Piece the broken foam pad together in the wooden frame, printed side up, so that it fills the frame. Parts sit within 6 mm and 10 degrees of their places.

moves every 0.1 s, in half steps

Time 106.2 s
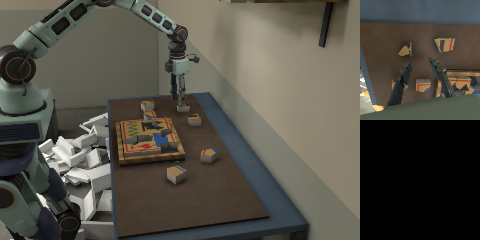C527 R502649606502600501542500409057e434540563

R522524580500544503500
R514518549503526500500
R509508520503512500500
R505502507502504499500
hold
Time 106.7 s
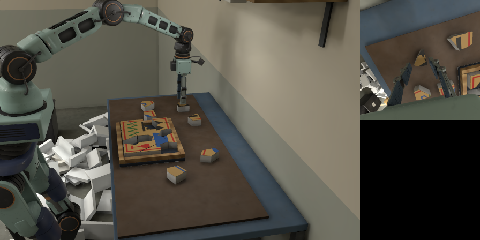C527 R505653618500600500519500402057e437554571

hold
R502516499
R503530500
R501528502
R500514500
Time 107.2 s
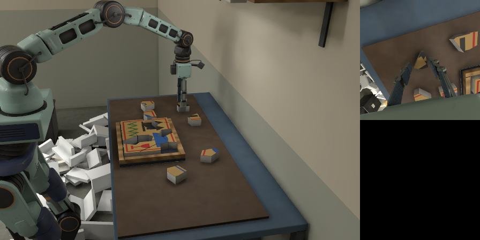C527 R505657619500600500520500402057e438556571

hold
R500502500500500500470
hold
hold
hold
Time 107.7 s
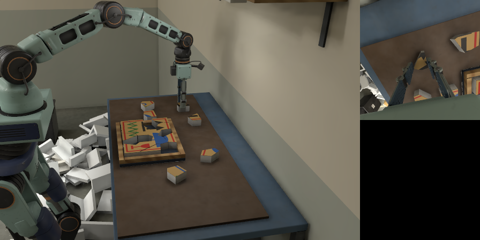C527 R505658619501600500520500402044e438557571

hold
hold
R500494500
R500470500
R499442498
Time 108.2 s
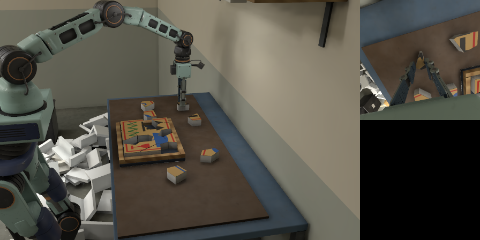C527 R505657619500600500520500402031e438555571

R492432486500492500500
R485444469500482500500
R474460442500468500496
R462474417498454501500
R452486400500444503500
